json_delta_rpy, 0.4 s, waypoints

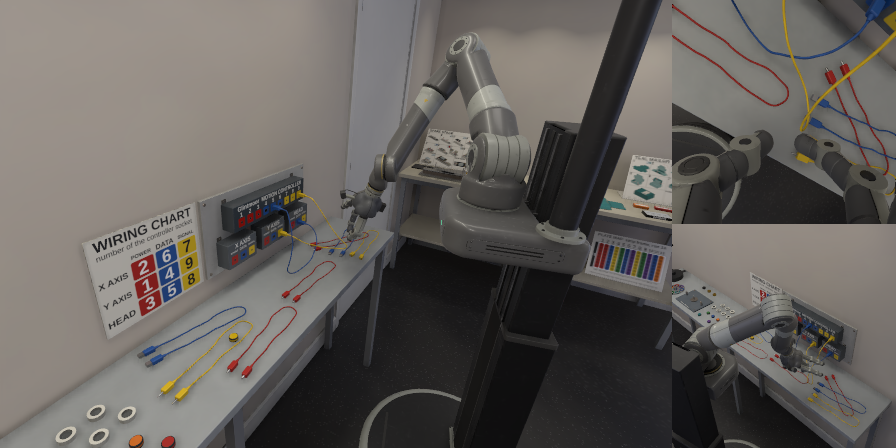R 438 -238 978, 37 -13 -92, 25 -94 23, 21, tips 0 -23 176, 30 125 157, 0 21 178, -30 125 157. Base. Camera 250 907 1523, 19 -89 -41, -97 -23 6

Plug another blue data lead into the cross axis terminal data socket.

{"arm": {"position": {"x": 2.3, "y": -27.4, "z": -7.3}, "rotation": {"roll": 1.8, "pitch": 5.1, "yaw": 14.8}, "thumb": {"thumb_x": 0.0, "thumb_y": 0.0, "thumb_z": -0.1}, "index": {"index_x": 0.0, "index_y": -0.3, "index_z": -0.3}, "middle": {"middle_x": 0.0, "middle_y": -0.4, "middle_z": 0.0}}, "base": {"forward": -0.1, "left": 0.0, "turn_left": 0.0}}
